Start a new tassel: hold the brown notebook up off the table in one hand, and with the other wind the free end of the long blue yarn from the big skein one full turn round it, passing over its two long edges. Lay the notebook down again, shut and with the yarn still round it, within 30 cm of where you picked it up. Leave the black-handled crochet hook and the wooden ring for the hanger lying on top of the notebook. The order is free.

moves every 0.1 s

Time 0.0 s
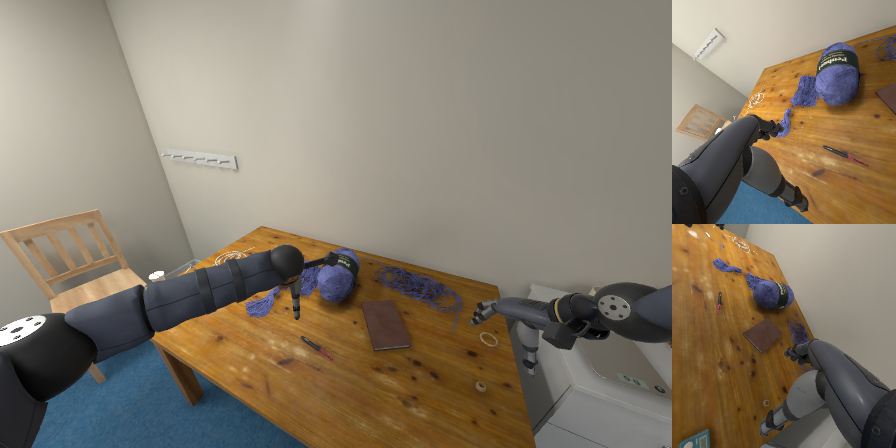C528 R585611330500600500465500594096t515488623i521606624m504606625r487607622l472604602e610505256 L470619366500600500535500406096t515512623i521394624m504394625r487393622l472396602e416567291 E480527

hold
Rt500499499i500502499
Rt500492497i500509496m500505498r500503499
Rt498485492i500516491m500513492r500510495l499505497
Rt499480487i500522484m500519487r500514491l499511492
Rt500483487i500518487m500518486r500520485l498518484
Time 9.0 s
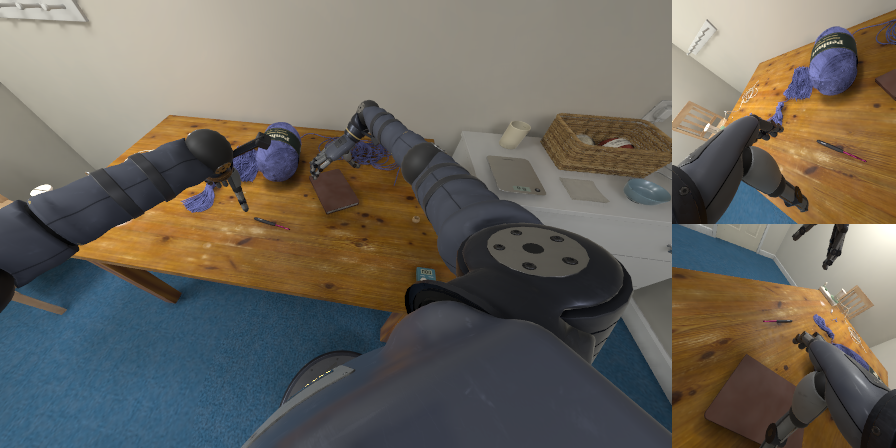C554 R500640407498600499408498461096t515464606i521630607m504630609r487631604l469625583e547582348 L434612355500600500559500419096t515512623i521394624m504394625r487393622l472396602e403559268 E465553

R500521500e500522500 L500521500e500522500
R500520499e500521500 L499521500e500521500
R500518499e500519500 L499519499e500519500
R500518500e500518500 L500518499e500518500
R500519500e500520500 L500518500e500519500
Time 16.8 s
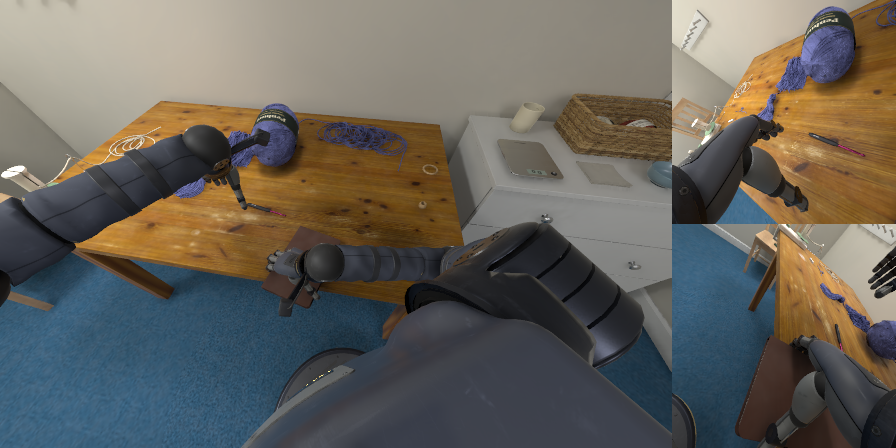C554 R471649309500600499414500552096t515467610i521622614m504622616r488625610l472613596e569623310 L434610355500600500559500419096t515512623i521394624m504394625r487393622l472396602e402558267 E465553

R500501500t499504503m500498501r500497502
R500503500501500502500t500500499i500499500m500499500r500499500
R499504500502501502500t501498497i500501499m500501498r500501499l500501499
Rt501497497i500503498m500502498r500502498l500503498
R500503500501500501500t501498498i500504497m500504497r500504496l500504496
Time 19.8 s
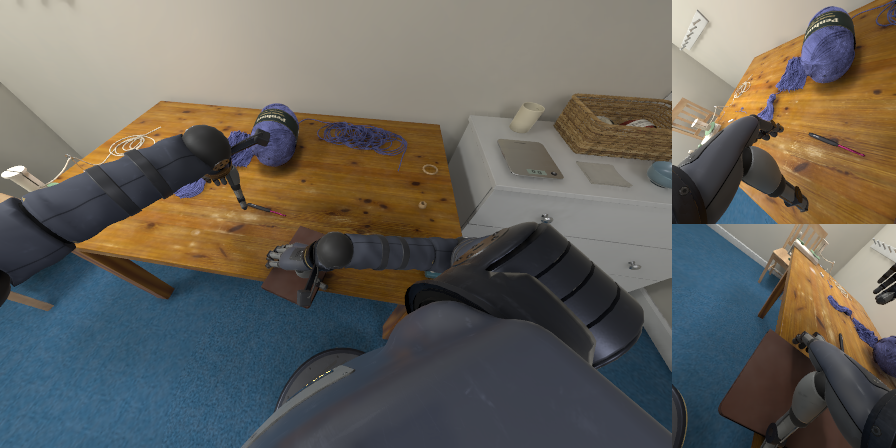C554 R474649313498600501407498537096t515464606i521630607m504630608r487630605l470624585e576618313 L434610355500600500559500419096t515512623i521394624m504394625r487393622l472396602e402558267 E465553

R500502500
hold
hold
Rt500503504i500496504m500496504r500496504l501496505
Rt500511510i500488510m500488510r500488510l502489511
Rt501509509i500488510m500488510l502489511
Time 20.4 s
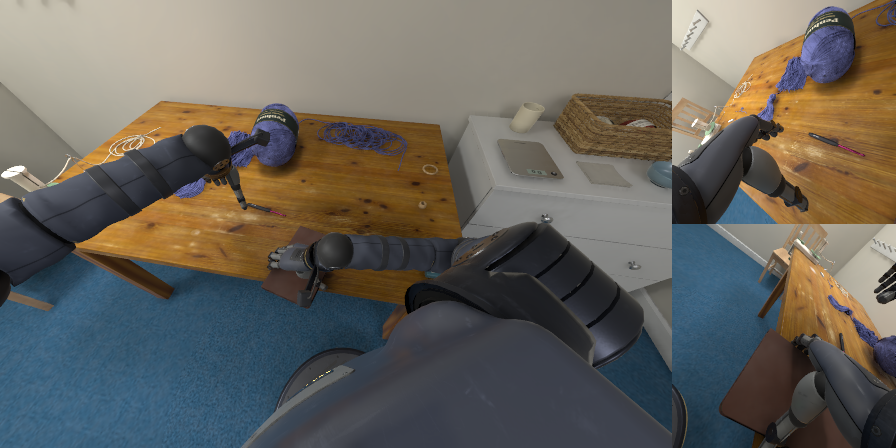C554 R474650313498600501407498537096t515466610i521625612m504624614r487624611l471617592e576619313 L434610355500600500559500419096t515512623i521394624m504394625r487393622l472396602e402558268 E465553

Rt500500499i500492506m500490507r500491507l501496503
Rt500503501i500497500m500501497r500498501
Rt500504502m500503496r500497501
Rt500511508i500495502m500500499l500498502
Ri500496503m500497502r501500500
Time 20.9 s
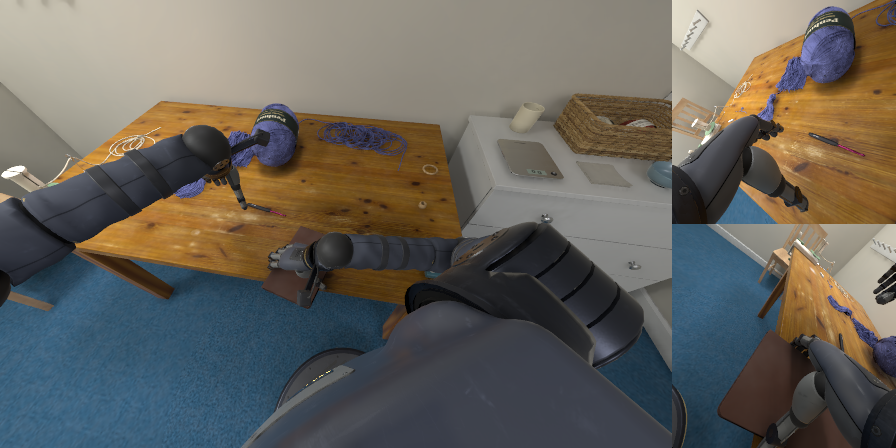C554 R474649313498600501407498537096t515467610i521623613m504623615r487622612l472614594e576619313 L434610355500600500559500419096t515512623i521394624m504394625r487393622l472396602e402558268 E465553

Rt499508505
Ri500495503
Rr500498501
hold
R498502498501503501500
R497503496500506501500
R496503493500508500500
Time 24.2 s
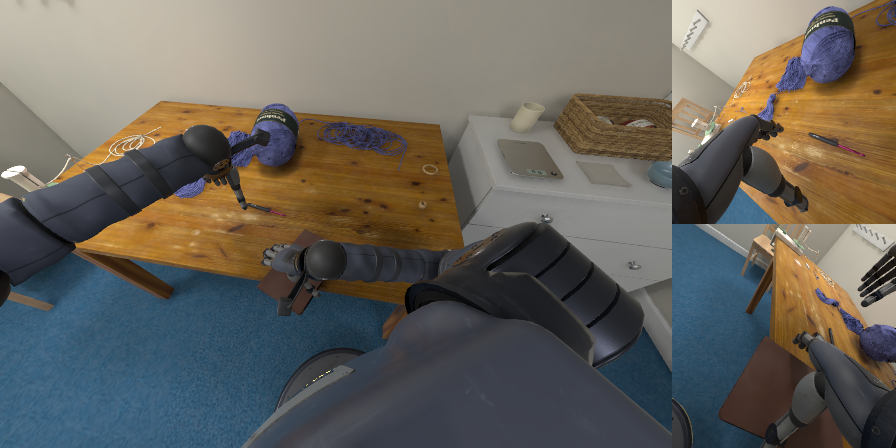C554 R471642309498600501414498552096t515463605i521630607m504631608r487631604l470624585e567625309 L434610355500600500559500419096t515512623i521394624m504394625r487393622l472396602e402558267 E465553

R500480500
hold
hold
hold
R500500500t500501501i500499502m500497501
Rt500506505i498493507m500476507r500489506l500499501
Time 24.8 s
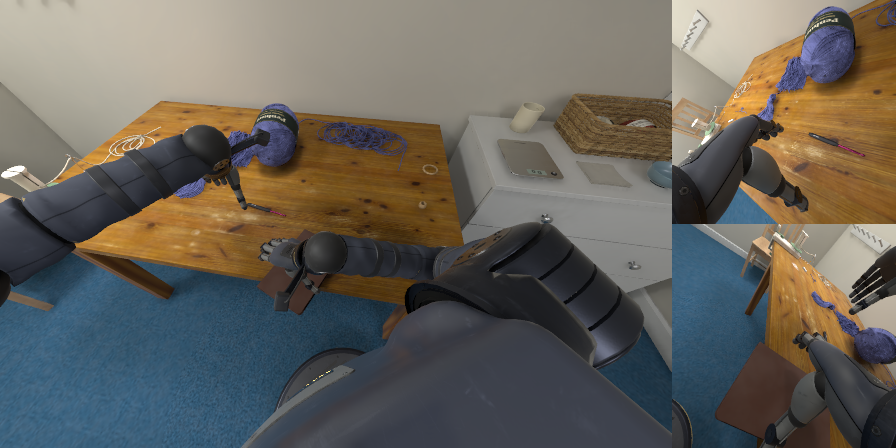C554 R471637309498600501414498552096t515464607i521630607m504630608r487631604l470624585e565625310 L434610355500600500559500419096t515512623i521394624m504394625r487393622l472396602e402558267 E465553

Rt502513511i496484513m501438500r500450510l502476518
Rt501519514i495481513m502425480r501418486l507436515
Rt499518511i496482510m502441464r502425461l509420485
Rt499513506m502471465r501459454l506441457
Rr500489474l503477461
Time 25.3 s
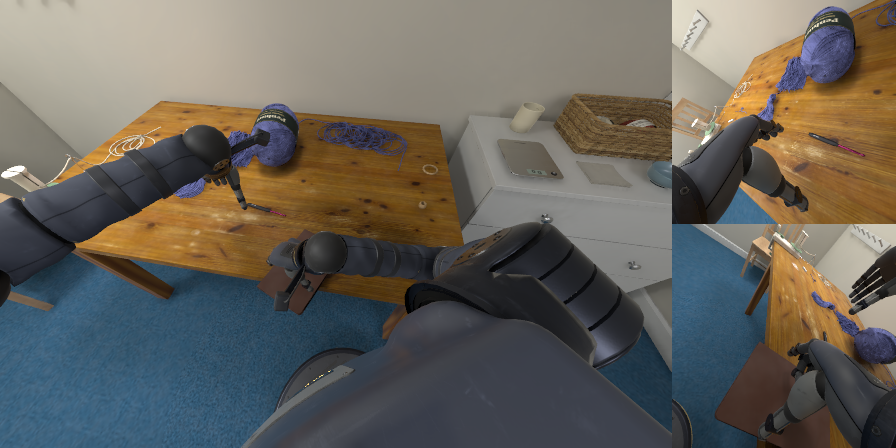C554 R471637309498600501414498552077t515485622i515607623m506546582r489542577l478541579e565625310 L434610355500600500559500419096t515512623i521394624m504394625r487393622l472396602e402558267 E465553

Rr501499494l500498483
Rr501500498l501500498
R505495507t500514502i500485502r501500497l501500497 L501501497500498498500t500492501i500508501m500508500r500509500l500506503
R514486519t500517500i500482498 L503503491500493494500t500489501i500512501m500512500r500512500l500509505
R523481530t500516497i500484496 L504504486500489491500t500488501i500513501m500512500r500512500
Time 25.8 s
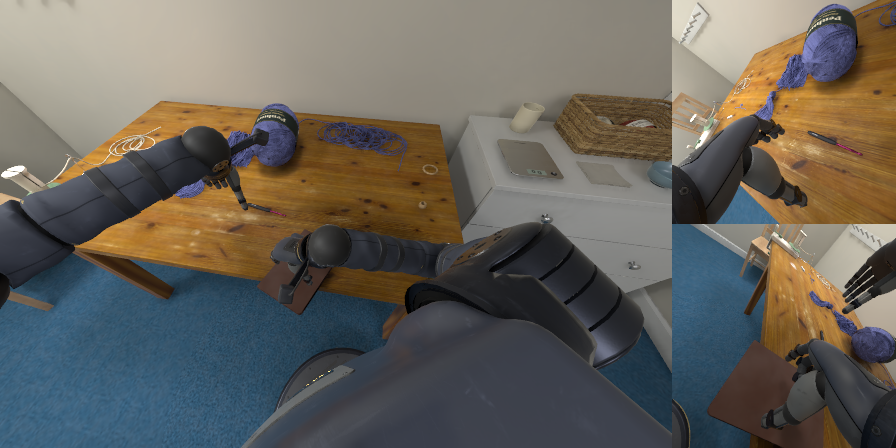C554 R474635313498600501414498552055t516499624i515593625m506544574r490540567l479539560e567622313 L435611353504600500563497422089t515505624i521402626m504401625r488401622l472401605e402559267 E465553

R528482536501500500500t499511490i500487485 L504505483500487489500t500488500i500511500m500512500r500512500l501506503
R531487540502500499500t500512484i501489485 L505506482501487488500t500488500i500511500m500512500r500512500l501508503
R532493542503500498500t500510486i501490488 L505505482501486488500t500488500i500511500m500512500r500512500l501510502
R532498543503500498500t501512491i501490496 L505506482500486488500t500489500i500510500m500511500r500511500l500511501
R532501543503500498500t501510497i501490500 L505506482500487488500t500489500i500504500m500502500r500505500l500507500
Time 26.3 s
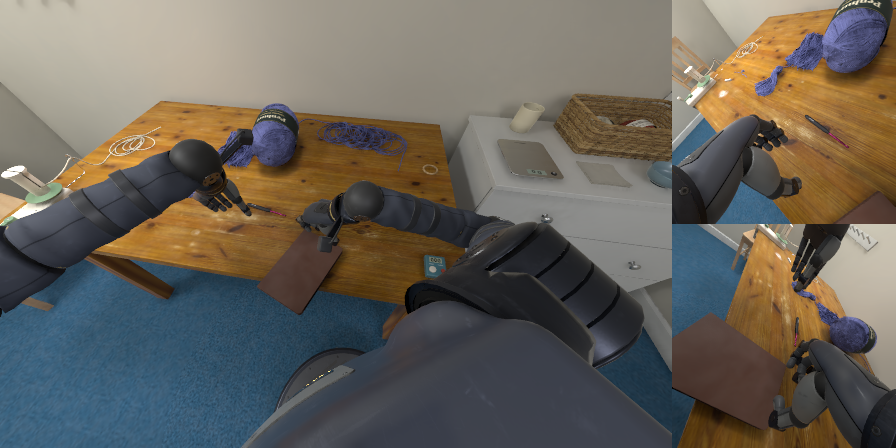C554 R490629335500600505414498551026t516517607i516574608m506544574r490540566l479539560e588605319 L438614344525597506579483441054t515488624i521419626m504419625r488419622l473415609e396566261 E465553

R533502543503500498500t502511499i501493500 L506506481500487488500t500499500i500502500m500503500r500502500l500502500e491511489
R533502543503500498500t501508500i501495500 L505506481500486488500t500498500i500503500m500502500r500502500l500503500e491509489
R532502543504500498500t500498500i501497499 L505507481500486488500t501483497i500512498m500508499
R532502543504501497500t500503498i502490496m500500498r500500498l500501498 L505506482500487488500t500499500i500502500m500502500
R532502543503501497500t500499500i500498500m501500500r499500500l500501500 L506506482500487488500i500498500
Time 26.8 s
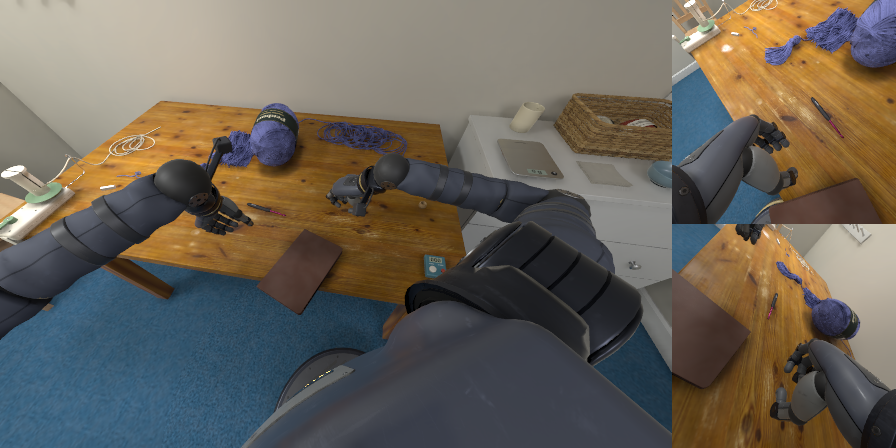C554 R506630357504599510414498551014t517526607i518566608m506544574r490540566l479539560e604585319 L442616335542589515585466460035t516476624i521428625m504425625r488423622l473420609e391572254 E465553

R532502543503500498500t500502500m500500501l500500501 L506507481500486488500
R533502543504500498500t500502500i499500501m500500501l500500501 L506507481500486488500
R533502542504500498500t500502500i499502500 L506506481500487488500
R532503542503500497500i500501500r501500500 L506506481500487488500
R532503543503500497500 L506507481500487488500
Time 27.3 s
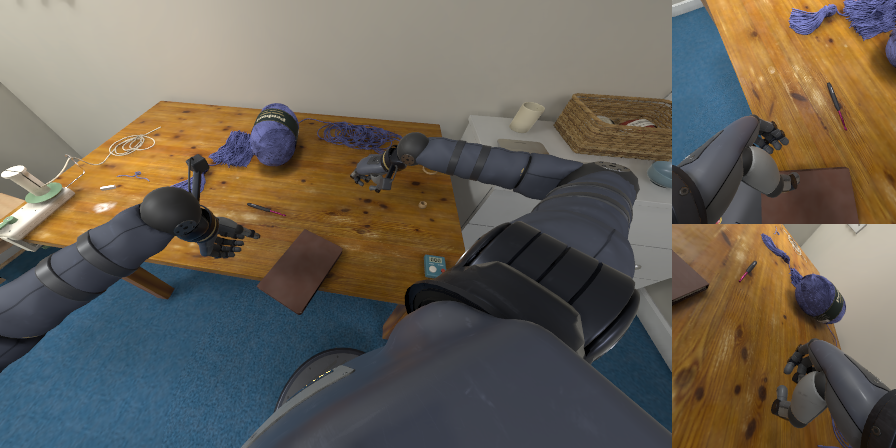C554 R526631383509598517414499551009t517529606i518564607m506543574r490540566l479539560e608572320 L446620324557577530582445484045t515483624i521423625m504423625r488423622l473420609e388581246 E465553

R532502543504500498500 L506507481500486488500
R532502542504500498500 L507507481500486488500e495514481
R532502542503500497500 L507507481501487488500e495513480
R532503542503500497500 L507507481501487488500
R532503543504500498500 L506507481500487488500
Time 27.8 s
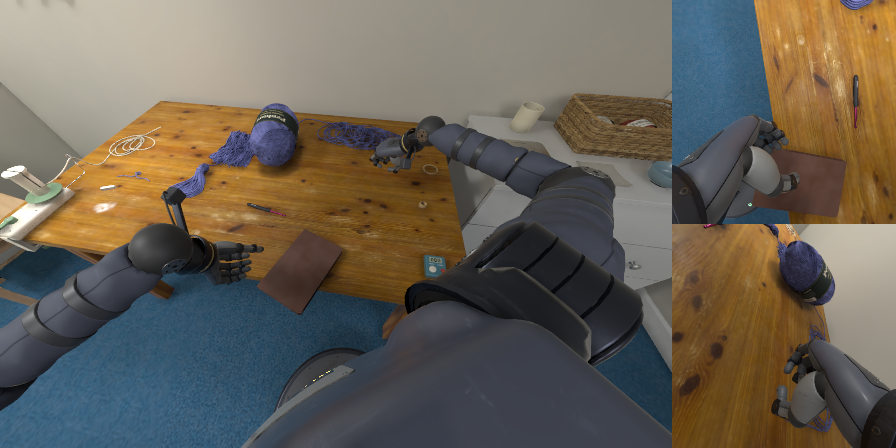C554 R543632408512597522414499551009t517529606i518564607m506544574r490540566l479540560e604577322 L450623314563562547569428503045t515483624i521423625m504423625r488423622l473420609e385590235 E465553

R532502543504500497500 L507506481500487488500
R532503542504500497500 L507506481500486488500
R531504542504500497500 L508506481501486488500e508528474
R527509536 L508507481501487488500e521545468
R521516528502500498500 L508508481500487487500e534556464
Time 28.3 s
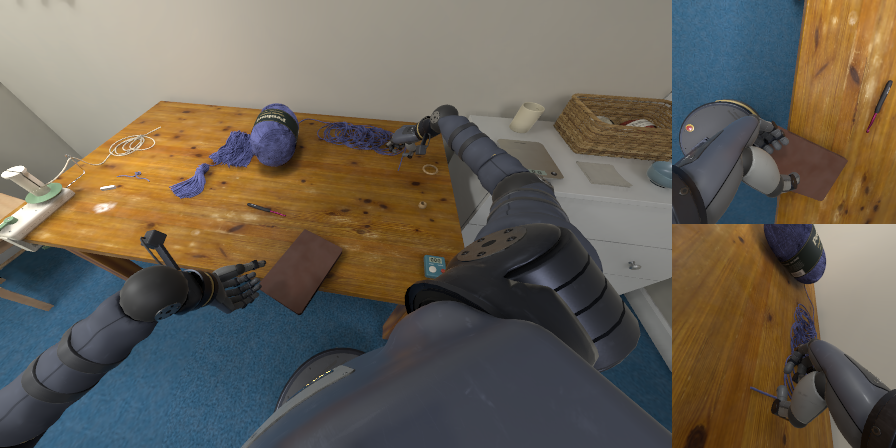C554 R560635430516595528414499551009t517529606i518564607m506544574r490540566l479540560e591587330 L455626305561547563548414517045t515483624i521423625m504423625r488423622l473420609e390605221 E465553

R514520517502500498500 L508509481500487487500e542554461
R506522507 L508511481501486488500e544546459
R502517501 L508515482502486488500e542536455
L508520482503487488500e538526451
R500501500 L507526486504490489500e536518450
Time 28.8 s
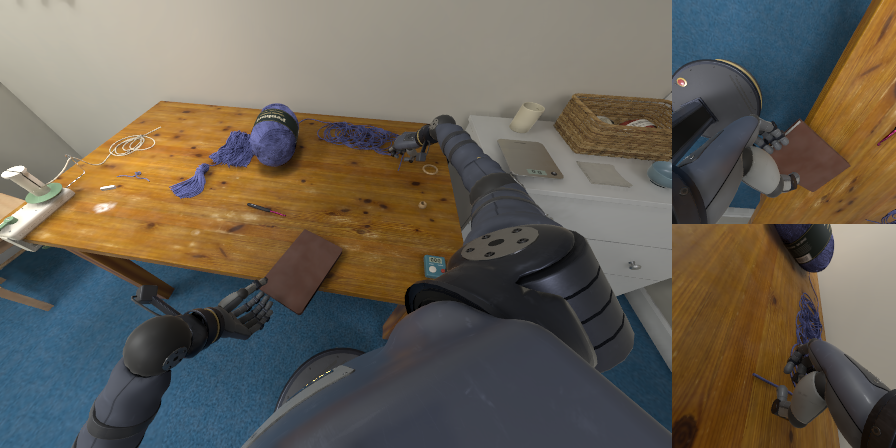C554 R563644435517594529414500551009t517529606i518564607m506544574r490540566l479540560e584590333 L458633295553531579521405524045t515483624i521423625m504423625r488423622l473420609e412627198 E465553

L504533491505494491500e538512452
L502535496506497493500e536508460
L501532498506499496500e530505471
L500522499504500498500e520503483
L500509500
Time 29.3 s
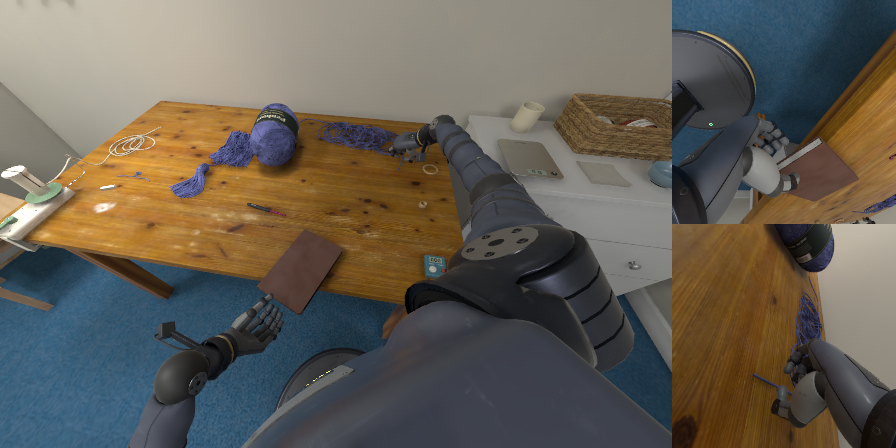C554 R563644435517594529414500551009t517529606i518564607m506544574r490540566l479540560e584590333 L460648293551518584509402515045t515483624i521423625m504423625r488423622l473420609e429631179 E465553

L500502500
hold
hold
R502509502
R503519504500499500500
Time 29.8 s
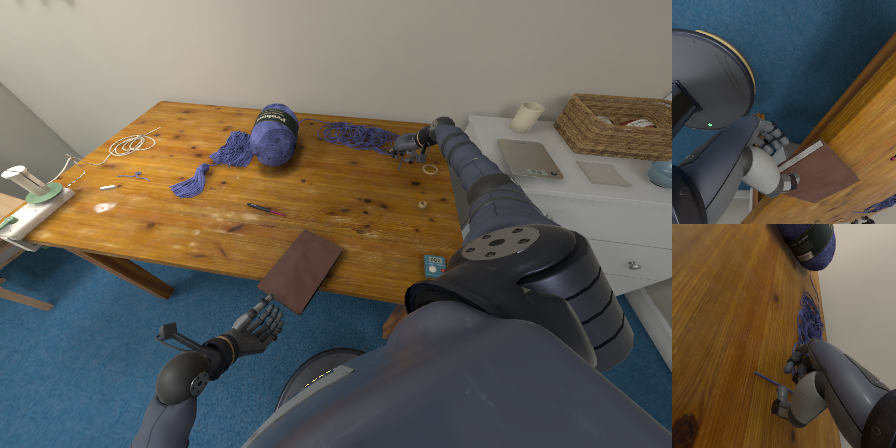C554 R564647436517594529414500551009t517529606i518564607m506544574r490540566l479540560e583590334 L460649293551517584509402515045t515483624i521423625m504423625r488423622l473420609e429631179 E465553

R501520503
R500514501
R500507499
hold
hold
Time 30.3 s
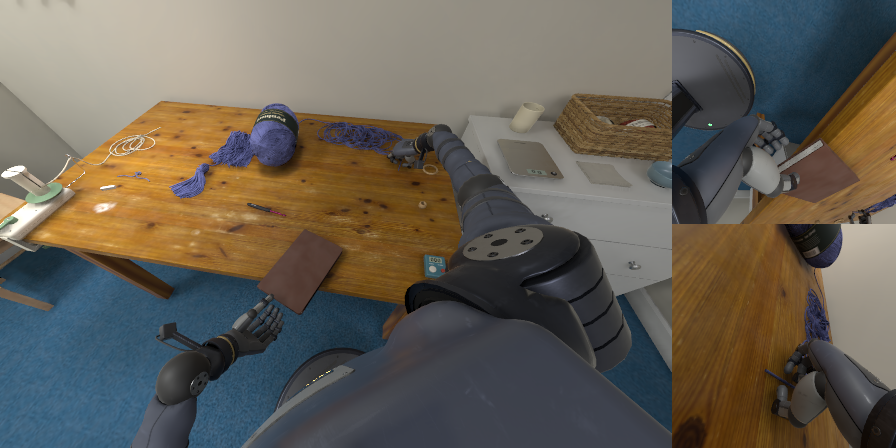C554 R564652436517594530414500550009t517529606i518564607m506544574r490540566l479540560e579592335 L460649293551517584509402515045t515483624i521423625m504423625r488423622l473420609e429631179 E465553

hold
Rt500504500i500497501
Rt500505500i500496501
hold
R501502501i500495500
Ri500495500
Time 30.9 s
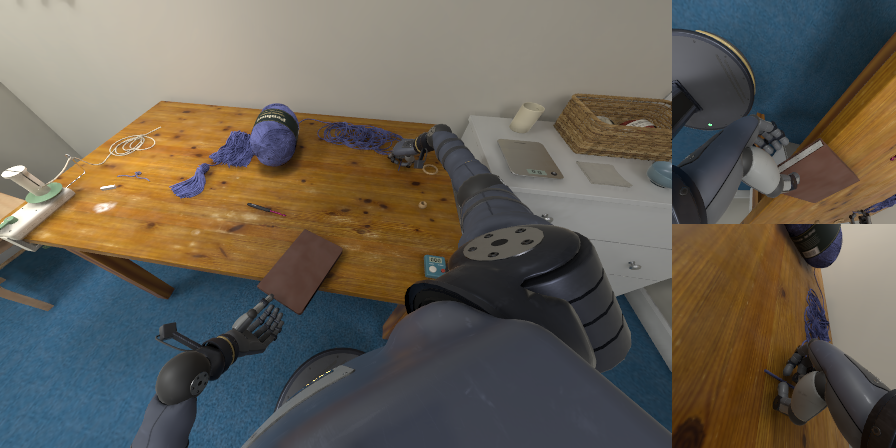C554 R564652437517594530414499551002t517534606i518559607m506543574r490540566l479540560e579592335 L460649293551517584509402515045t515483624i521423625m504423625r488423622l473420609e429631179 E465553

Rt500501500i500495500
Rt500502500i500496501
Rt500503500i500496501
Ri500496500
Rt500503500i500495500
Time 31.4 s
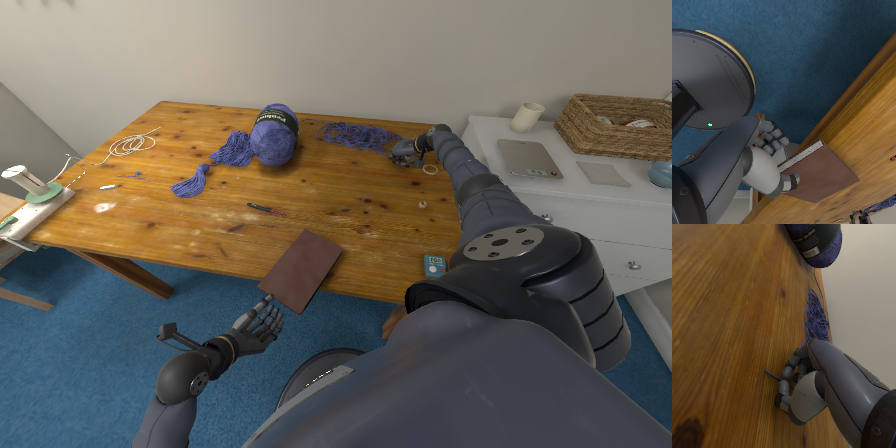C554 R564651437517594530414499551000t517537606i519554608m506543574r490540566l479540560e578592336 L460649293551517584509402515045t515483624i521423625m504423625r488423622l473420609e429631179 E465553

R501503500t500503500
Rt500504500i500498500
Rt500504500i500497500
Rt500504500i500496500
Rt500505499
Rt500502498i500498499
Rt501505497i501495497m500500498r500500497l500500498
R501504500m500500497
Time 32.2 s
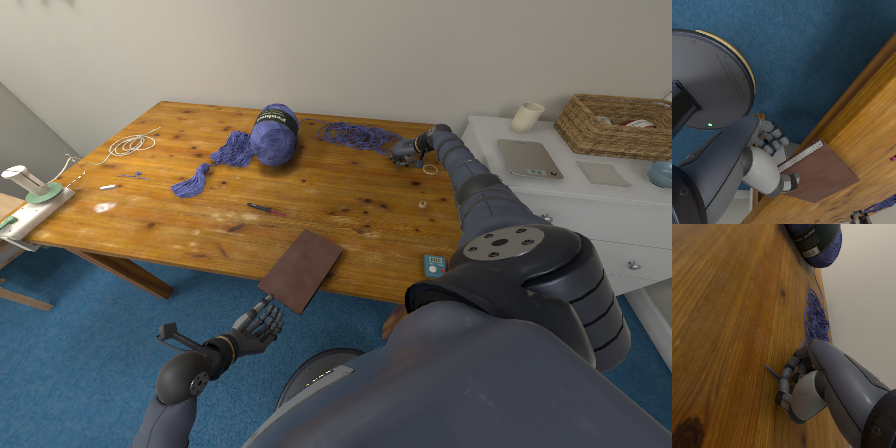C554 R564651437517594530414499551000t517540607i519552608m506543573r490540565l479540559e578592336 L460649293551517584509402515045t515483624i521423625m504423625r488423622l473420609e429631179 E465553

Rt501506497m500500497l501500497
Rm500500497r500500497
Rm500500497l501501498
Rm500500497r500500497l500500498
Rm500500497r500500497l500500498
R500499500m500500497l500500498
R500493500m500500497r499501498l500501498
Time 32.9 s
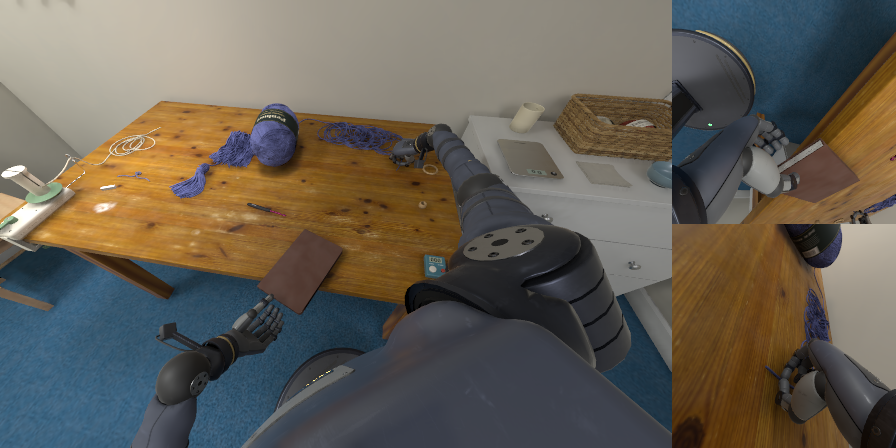C554 R564651436517594529414500550000t517540607i519552608m506544567r491540560l479540554e579592335 L460649293551517584509402515045t515483624i521423625m504423625r488423622l473420609e429631179 E465553

R500485500m500501498
R500476500t501504498i501496498
R500471499i501497498m500500501r500501500
R500470500m500500502r500501501l500500501
R500473500
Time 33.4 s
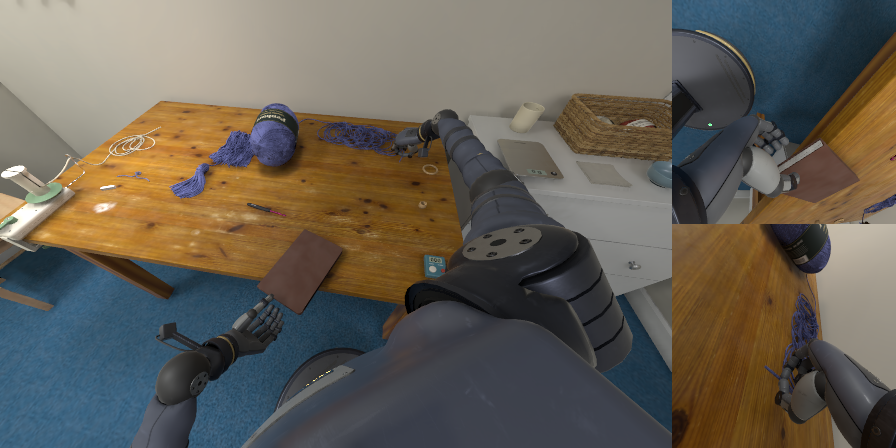C554 R564639436517594530414500550000t518540607i520552608m506544566r490541559l478541553e584588334 L460648293551517584509402515045t515483624i521423625m504423625r488423622l473420609e429631179 E465553

R500483500m500500502r500500501
Rr500500501l501499501
hold
hold
hold
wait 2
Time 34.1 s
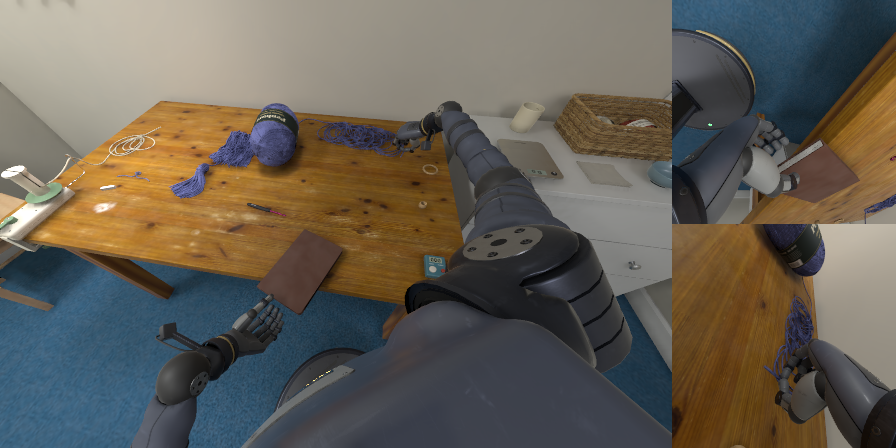C554 R564635436517594529414500550000t518540607i520552608m506544568r490542560l479540555e585586334 L460649293551518584509402515045t515483624i521423625m504423625r488423622l473420609e429631179 E465553

R492485494497501503500 L505500508503500498500t500496500i500505500m500504500r500504500l500505500e513505504
R484469489494502506500 L511501517506500496500t501489498i500505499m500503499e524509508
R481458485493502507500 L514501521507500495500t500497500i500503500m500503500l500503500e523508510
R479455483492502508500 L513501521508500495500t500490498i500505499m500503499l500501500e515506511
R477454483491502509500 L510501518507500496500t501480495i500511498m500507499e509505510
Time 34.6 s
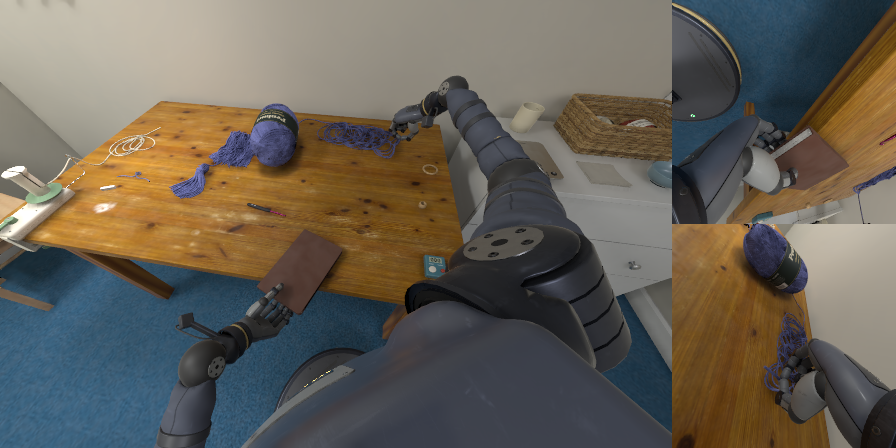C554 R555616429507598518416496554000t518540607i520552608m506544568r490542560l479540555e589581334 L465649303552504586502400503030t515474623i521430625m504428625r488427622l473425609e438635183 E465553

R477454483490502510500 L507501514505500497500t500497500i500501500m500501500e506503508
R477454483491502510500i500496498 L504500507t500509502i500496501e503501504
R477455483491502509500i500497498 L502501501t499516503e501500501
R478454483491502509500 Lt499509502
R478454483491502509500 L500500500t500503500
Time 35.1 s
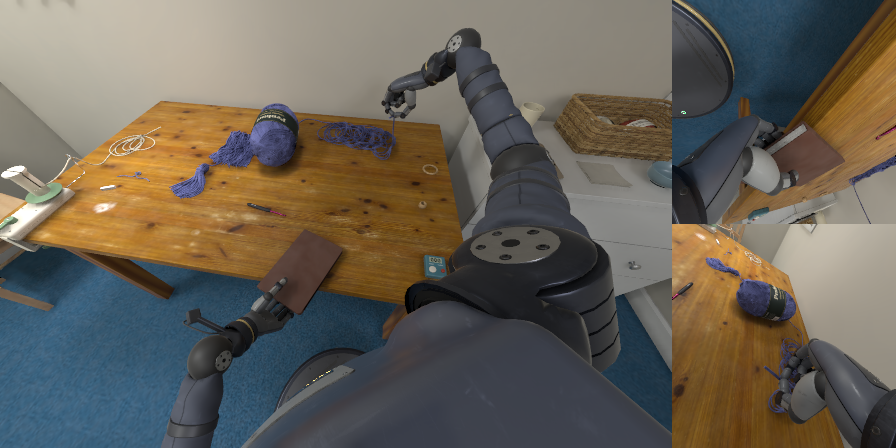C554 R542591419490599501419491558000t517540607i519552608m506544568r490542560l479540555e588575336 L467649306552500586500400500037t515480625i521428625m504428625r488427622l473425609e440635186 E465553

R477455483491501509500
R477455483491502509500
R477455483491502509500
R478455483491502509500
R478456483491502509500
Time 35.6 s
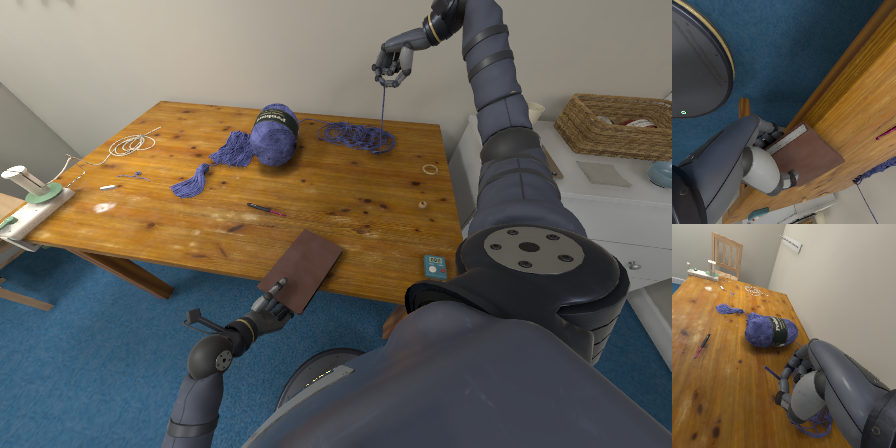C554 R529566408473595485423488563000t517540607i519552608m506544568r490542560l479540555e582570341 L467649306552500586500400500036t515479624i521428625m504428625r488427622l473425609e440635186 E465553

R477456483491502509500
R477456483491502509500
R477455483491502509500
R477456482491502509500e486486507
R477456482491502510500e487484507
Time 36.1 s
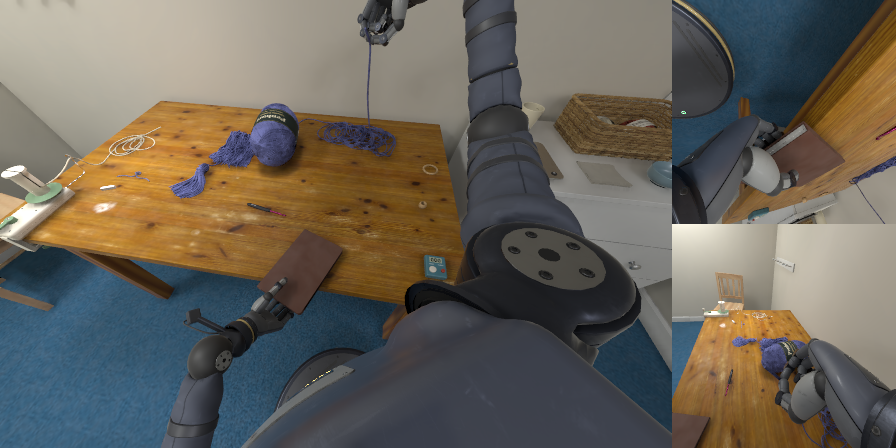C554 R516541398457585471428487568000t517540607i519552608m506544568r490542560l479540555e574563346 L467649306552500586500400500036t515479624i521428625m504428625r488427622l473425609e440635186 E465553

R478455483491502510500
R478456483491502509500
R477456482491502509500
R477456482491502509500
R478456482491502509500
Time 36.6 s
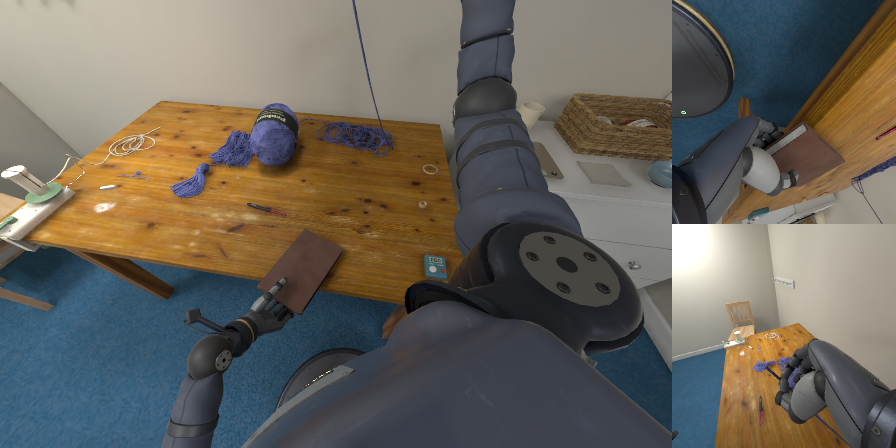C554 R503516388442571459433488573000t517540607i519552608m506544568r490542560l479540555e564553350 L467648306552500586500400500036t515479624i521428625m504428625r488427622l473425609e440635186 E465553

R478456483491502509500
R477456483491502509500
R477457482492502509500
R477457481492502510500
R477456482491502510500
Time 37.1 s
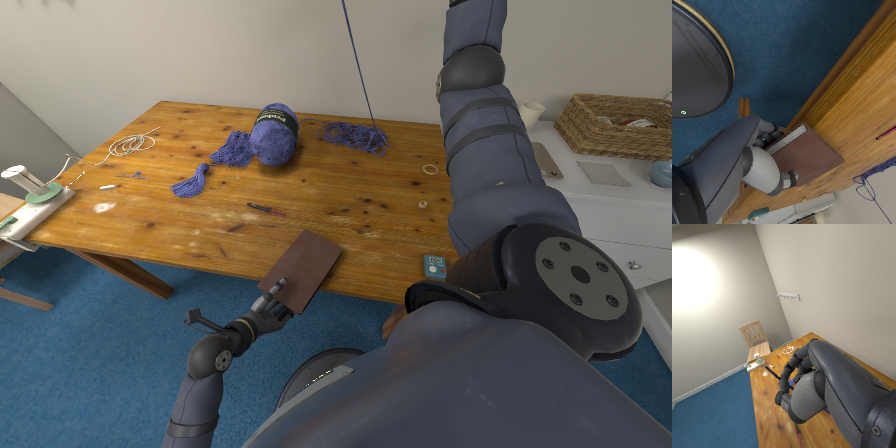C554 R490491377430552451438489577000t517540607i519552608m506544568r490542560l479540555e553543351 L467649306552500586500400500036t515479624i521428625m504428625r488427622l473425609e440635186 E465553

R477456482491502509500
R477456482491503509500
R477457482491503509500
R477457482491502509500
R477456482491502509500
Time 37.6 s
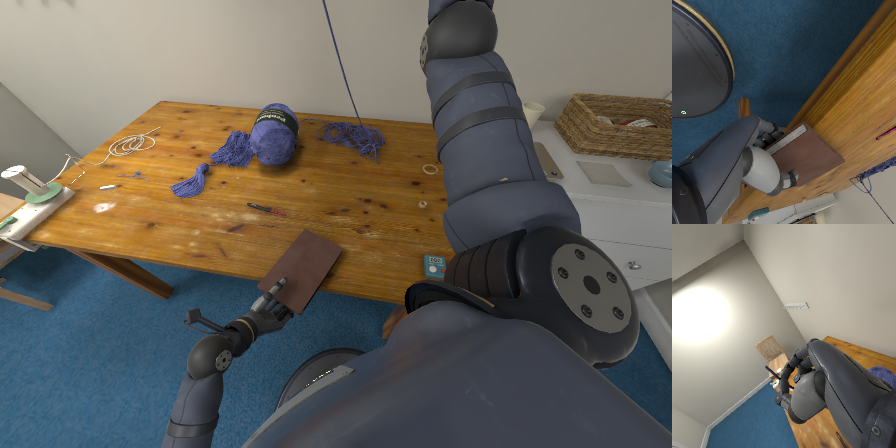C554 R477466367421531447442493581000t517540607i519552608m506544568r490542560l479540555e542531348 L467649306552500586500400500036t515479624i521428625m504428625r488427622l473425609e440635186 E465553

R476456481491502510500
R476457481492503510500
R477458482492503509500
R478459482491502509500e486476488
R479460483492502508500
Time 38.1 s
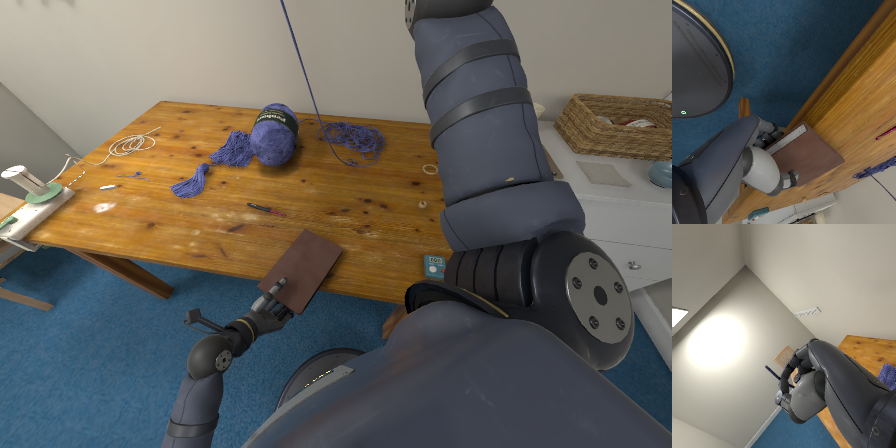C554 R465442357416508447446498584000t517540607i519552608m506544568r490542560l479540555e533518342 L467649306552500586500400500036t515479624i521428625m504428625r488427622l473425609e440636186 E465553

R482465485493502507500
R485472488494502506500i501496498
R491484493496501504500i501497498
hold
hold
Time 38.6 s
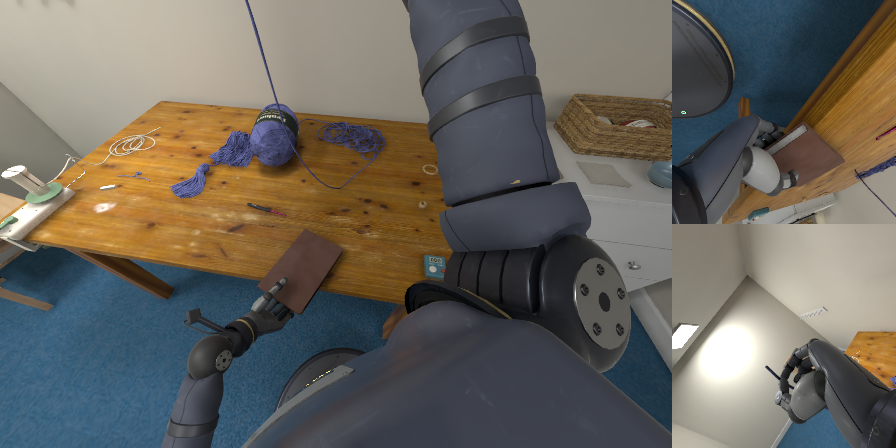C554 R459432352415499448448500585000t518540607i520552608m506544568r490542560l479540555e528510337 L467649306552500586500400500036t515479624i521428625m504428625r488427622l473425609e440635186 E465553

hold
hold
hold
hold
R505516504 Lt500495500i500504500m500504500r500505500l500505500
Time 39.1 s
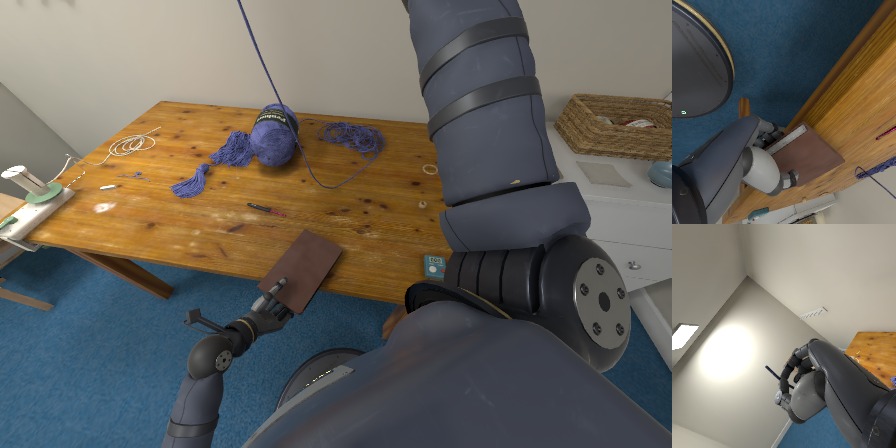C554 R460433353415498448448500585000t518540607i520552608m506544568r490542560l479540555e528511337 L467649306552500586500400500036t515479624i521428625m504428625r488427622l473425609e440635186 E465553

R509533507
R512545511 Li500504500m500504500r500505500l500505500
R514548511 Lt500496500i500504500m500504500r500505500l500505500
R514549508i500496498 Lt500496500i500504500m500504500r500505500l500505500
R513549507t500505497e521549514 Li500504500m500504500r500505500l500505500
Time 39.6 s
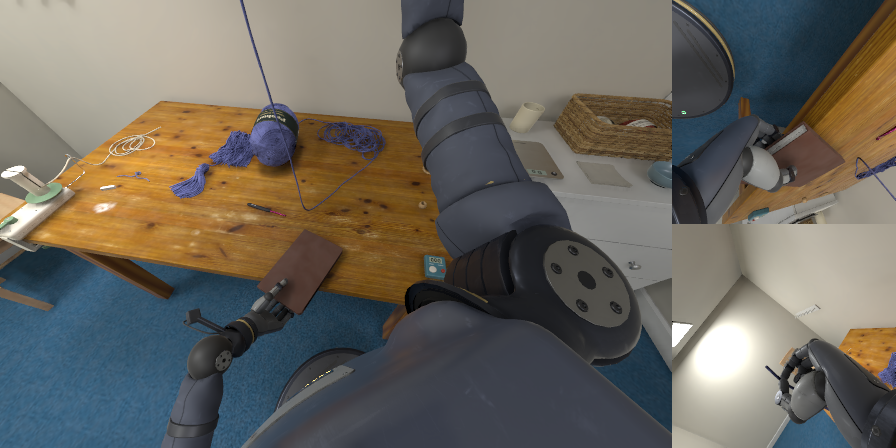C554 R466458357414498448448500586000t517540607i519552608m506544568r490542560l479540555e535535349 L467649306552500586500400500022t515472624i521435625m504435625r488435622l472434609e440635186 E465553

R512549509m500500499r500500499l500501499 Lt500496500i500505500m500504500r500505500l500505500
R513549510t501506497i501495497m500500498r500500498 Lt500496500i500505500m500504500r500505500l500505500
R513549509t501505497r500501498l500501498 Lt500496500i500505500m500504500r500501500l500505500
R513549509i501496498l500500499 L500497500t500496500i500499500m500499500l500505500
R513548508t501504498 L500488500502500499500t500494498i500504498m500501499r500502499l500503500
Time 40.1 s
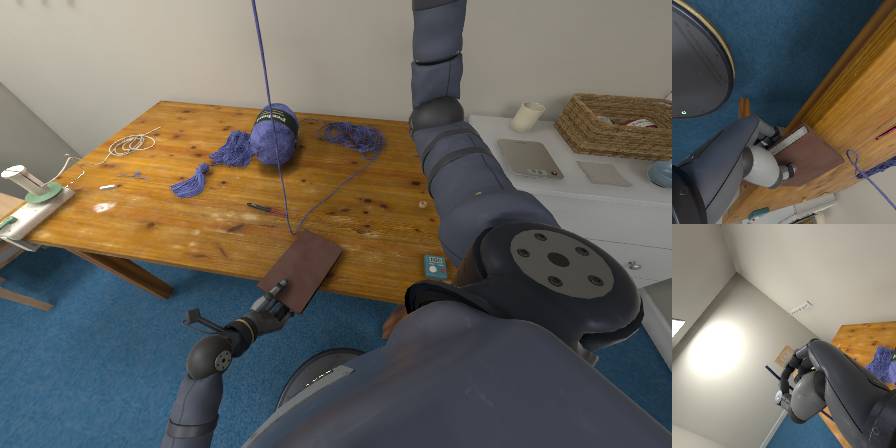C554 R473485363414498448448500586000t517540607i519552608m507544566r490542558l478541553e546561352 L467648305552500586500400500016t515468625i521438626m504437625r488438622l472440609e440635186 E465553

R513549509t501505497m500500501r500500501l500500501 L500478500503500499500t502477491i499513495m500506497r500504499l501502500
R513549509t500504498i500497498r500499501 L501468501503500498500t504464482i499522491m500512495r500506498l501503499
R513549509 L502460503504501497500t505461478i499524490m501513495r501506498l501503499e497501510
R513548509m500500501r500499501l501499501 L507457508504503497500e494502520
R513549509 L514459514504506496500m501511496
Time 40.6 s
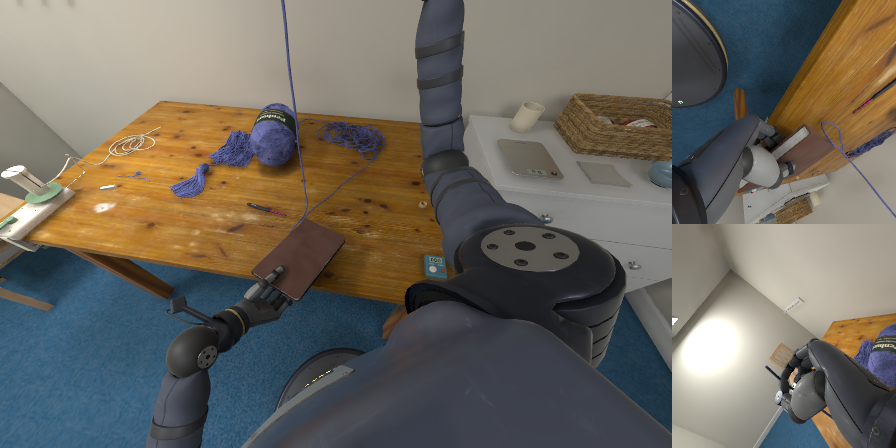C554 R481512368414498448448500586000t517540607i519552608m507544567r490541560l479540554e558584346 L469628308554493584496400494011t517465624i521439625m505439625r488441621l473443609e438636191 E465553

R513549509m500500501 L521466520504509496500
R513549509 L525472524504512497500t503462479i499525489
R513549508 L527476527504513497500
R512549508 L528478528503513497500
R512549509 L528479528503513497500
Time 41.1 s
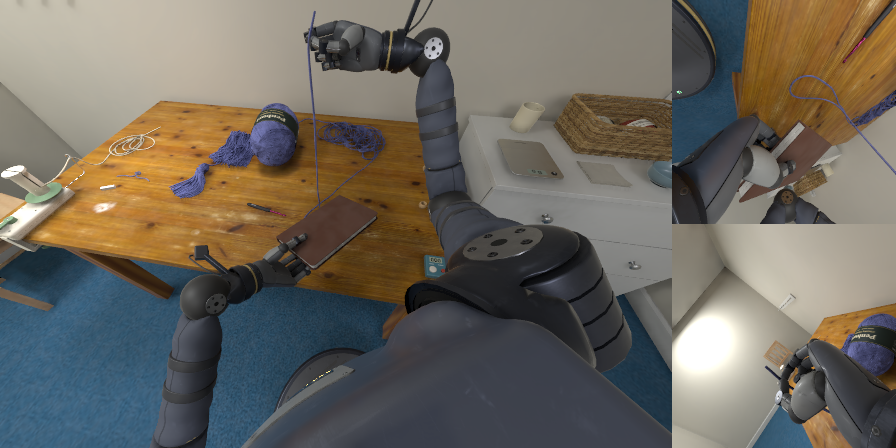C554 R488539373415498448448500586000t517540607i519552608m507544568r490541560l479540555e565602334 L484614321571486569489401491011t517465623i516438625m504440625r488444620l473443608e437636215 E465553

R513549509 L528479527503513497500
R513549509 L526480526503512497500t502462479i504526489
R512548508 L524482523503511497500r499500500e495485537
R512547508501500500500 L520486518502509498500e486484530
R511545508 L513489514501506498500e486486523
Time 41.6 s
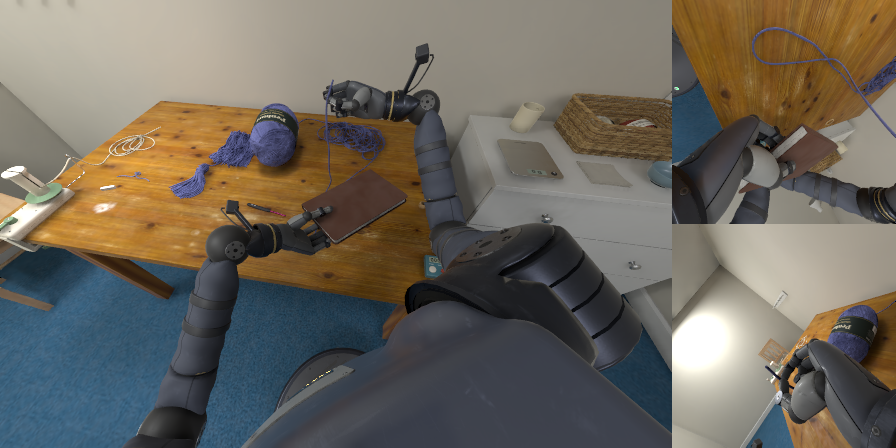C554 R495566378414498448448499586000t517540607i519552608m507544568r490541560l479540555e567615322 L497605333583480552483402490011t517465624i522439625m505439625r487441621l473443608e435629237 E465553

R510540507 L507494507501503499500t502462479i498524490m500512495e492492512
R509533505 Le497498503
R507526504
R505520503 Li500525489m500512494r501503499
R503511501 L499499500
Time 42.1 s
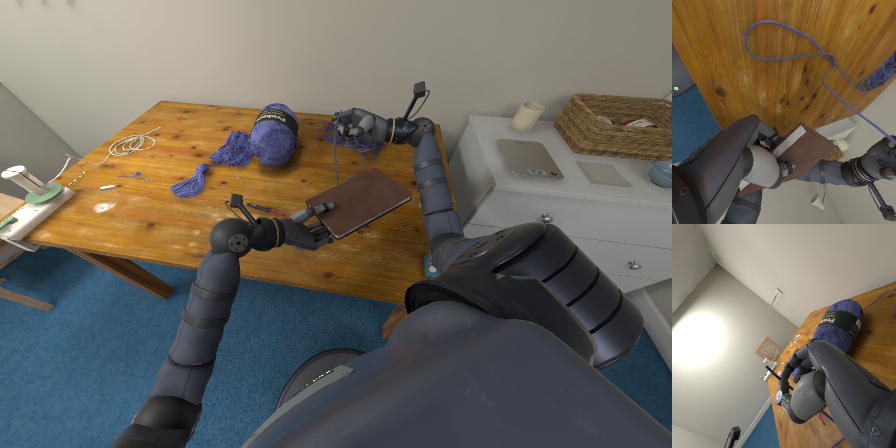C554 R499581381414498448448499586000t517540607i519552608m507544568r490541560l479540555e567620316 L498604335584480551483402489011t516465623i517438625m504440625r487442621l473443608e433627240 E465553

hold
Lt502462479i504527488r500501500
R499499500
L500499500501500498500
hold
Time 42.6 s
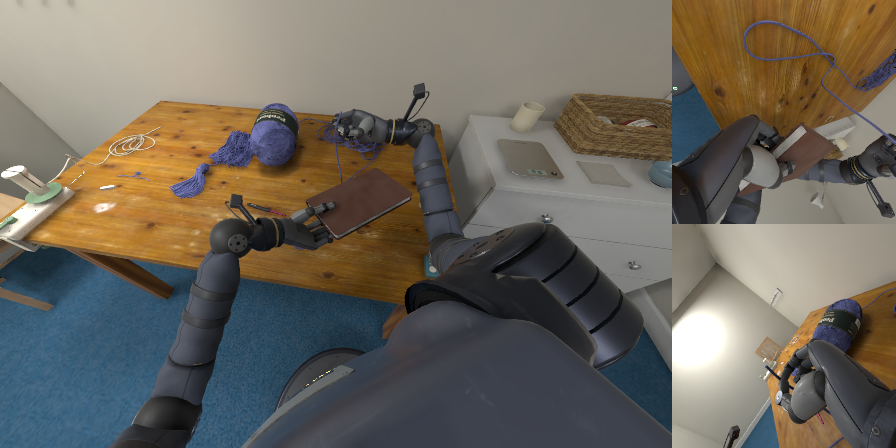C554 R499581381415499448448499585000t517540607i519552608m507544568r490541560l479540555e567620316 L498604335584479551482402489011t516465624i519438625m504440625r487442621l473443608e433627240 E465553

L500499499500500499500t501462479i501526489r500503499
hold
hold
R500500499 L500499500
Li503527488
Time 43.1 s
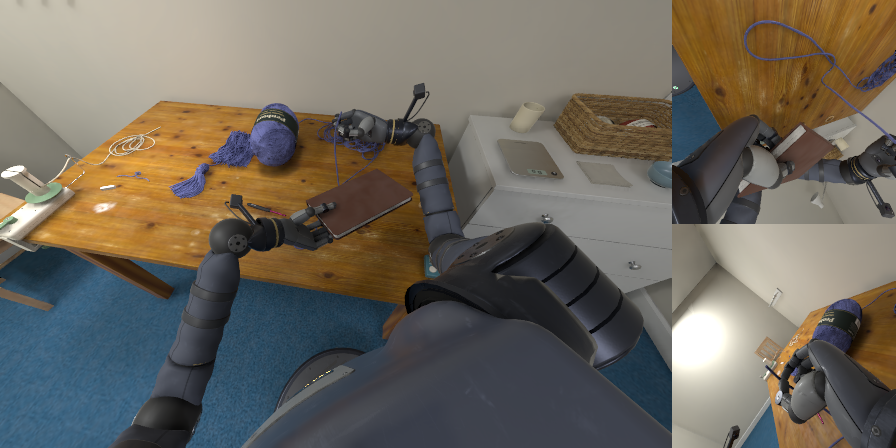C554 R499581381415499448448499586000t517540607i519552608m507544568r490541560l479540555e567620316 L498604335584479551482402489011t515465623i517438625m504440625r487442621l473443608e433627240 E465553

hold
hold
hold
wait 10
Lt500463479i501527488
hold
